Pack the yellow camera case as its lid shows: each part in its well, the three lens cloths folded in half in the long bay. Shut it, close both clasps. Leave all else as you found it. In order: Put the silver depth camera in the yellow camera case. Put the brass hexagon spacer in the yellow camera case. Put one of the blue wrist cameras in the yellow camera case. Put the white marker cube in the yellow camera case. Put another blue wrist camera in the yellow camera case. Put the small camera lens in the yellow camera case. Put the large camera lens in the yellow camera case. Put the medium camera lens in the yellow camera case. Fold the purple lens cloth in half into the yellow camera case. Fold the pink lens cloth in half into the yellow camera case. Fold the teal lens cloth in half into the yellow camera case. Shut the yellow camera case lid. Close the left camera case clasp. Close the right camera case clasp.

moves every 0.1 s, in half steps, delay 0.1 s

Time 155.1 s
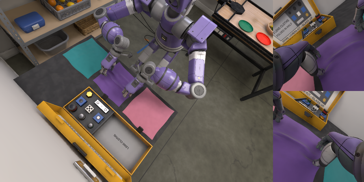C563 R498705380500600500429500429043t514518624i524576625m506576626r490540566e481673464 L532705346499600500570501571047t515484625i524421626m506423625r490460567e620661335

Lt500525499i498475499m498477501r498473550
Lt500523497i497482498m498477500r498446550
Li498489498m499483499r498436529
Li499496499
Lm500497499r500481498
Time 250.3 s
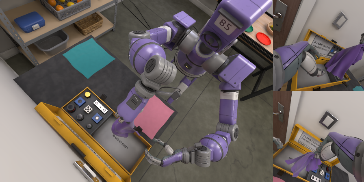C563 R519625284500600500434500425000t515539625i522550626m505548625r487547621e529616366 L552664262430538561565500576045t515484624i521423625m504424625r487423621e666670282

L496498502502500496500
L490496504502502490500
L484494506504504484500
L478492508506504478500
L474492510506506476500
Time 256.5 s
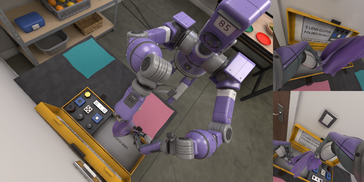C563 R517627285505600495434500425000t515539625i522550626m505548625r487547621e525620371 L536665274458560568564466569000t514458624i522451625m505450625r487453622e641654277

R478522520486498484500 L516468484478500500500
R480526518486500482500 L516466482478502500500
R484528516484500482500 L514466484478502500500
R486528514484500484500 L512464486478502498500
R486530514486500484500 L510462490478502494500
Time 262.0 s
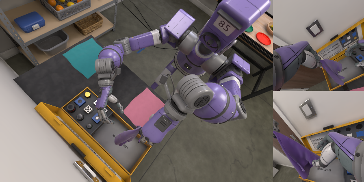C563 R510652291566550444435500424045t515516624i521577625m504576625r488577622e516664400 L533620271500600500565500576000t514457624i522451625m505450625r487453622e615608292

R500500500
hold
hold
hold
hold
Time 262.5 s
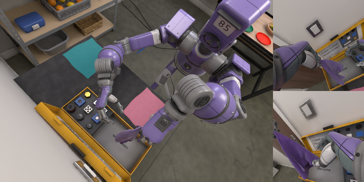C563 R510652292566550444435500424045t515516624i521577625m504576625r488577622e516664400 L533620271500600500565500576000t514457624i522451625m505450625r487453622e615608292

hold
hold
hold
hold
hold
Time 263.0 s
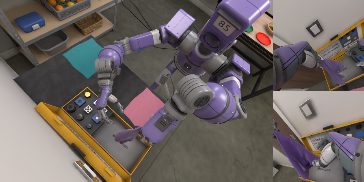C563 R510652292565550444435500424045t515516624i521577625m504576625r488577622e516664400 L533620272500600500565500576000t514457624i522451625m505450625r487453622e615608292

hold
hold
hold
hold
hold
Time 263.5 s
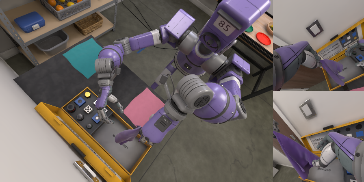C563 R510652292565550444435500424045t515516624i521577625m504576625r488577622e516664400 L533620272500600500565500576000t514457624i522451625m505450625r487453622e615608292

hold
hold
hold
hold
hold
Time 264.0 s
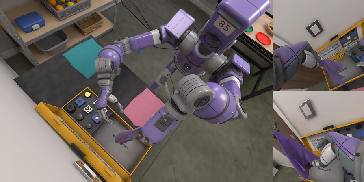C563 R510652292566550444435500424045t515516624i521577625m504576625r488577622e516664400 L533620272500600500565500576000t514457624i522451625m505450625r487453622e615608292

hold
hold
hold
hold
hold
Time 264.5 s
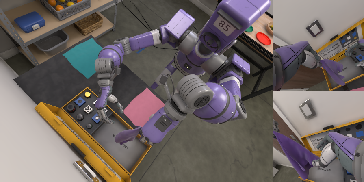C563 R510652292566550444435500424045t515516624i521577625m504576625r488577622e516664400 L533620271500600500565500576000t514457624i522451625m505450625r487453622e615608292

hold
hold
hold
hold
hold
hold
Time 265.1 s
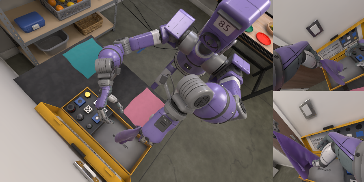C563 R510652292566550444435500424045t515516624i521577625m504576625r488577622e516664400 L533620272500600500565500576000t514457624i522451625m505450625r487453622e615608292

hold
hold
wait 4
Rt500501500r500499500
R506500500498502498500t500506500i500495500m500496500r500495500
R514502500498504494500
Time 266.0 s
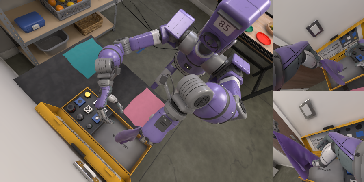C563 R511652291565550443434500425043t515518624i521576625m504576625r488576622e516665400 L533620271500600500565500576000t514457624i522451625m505450625r487453622e615608292

R524506502496506492500i500495500m500496500r500495500
R530506502494508490500i500499500m500500501
R534506502494510488500t501511498i500494499m500498500
R538506502492510488500t500501500i500499500m500500501
R540508500492510488500t501510498i500494499m500496499
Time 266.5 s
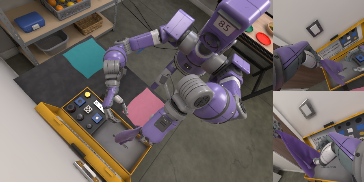C563 R519653292565540436429503430028t516528623i521569625m504572625r488571622e518671405 L533620272500600500565500576000t514457624i522451625m505450625r487453622e615608292

R538508500492510488500t499496501i500502501m500499500
R538508496494508488500m500499500
R534508490496506490500
R530510482i500501500
R526512476498502498500t500499500e508508484
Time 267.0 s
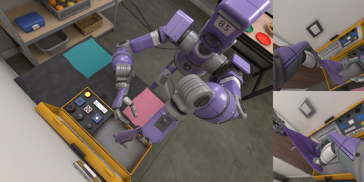C563 R528655289564532430425506435031t515524624i521570626m504570625r488571622e522677405 L533620272500600500565500576000t514457624i522451625m505450625r487453622e615608292

R524512476
R522510478
R516508482
R512506486
R506504492
